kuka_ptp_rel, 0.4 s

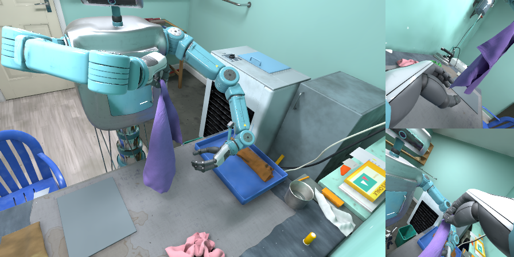R joints 119 15 -111 49 5 94 107, 450 -27 519, -40 35 -85, -31 82 48, 0, tips 11 46 123, 20 49 125, 4 55 127. L joints 72 34 -104 53 2 66 141, 490 114 185, -58 -77 -26, -80 60 0, 35, tips 15 -22 124, 21 -71 125, 4 -71 125. Torso joints 377. Base. Camera 945 -253 814, -62 46 -64, 53 84 9

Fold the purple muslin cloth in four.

R: PTP_REL {A1 -3.25, A2 -9.17, A3 1.81, A4 -14.13, A5 -0.09, A6 12.34, A7 -1.95}
L: PTP_REL {A1 -0.77, A2 -5.45, A3 0.02, A4 -10.05, A5 0.06, A6 8.93, A7 1.22}
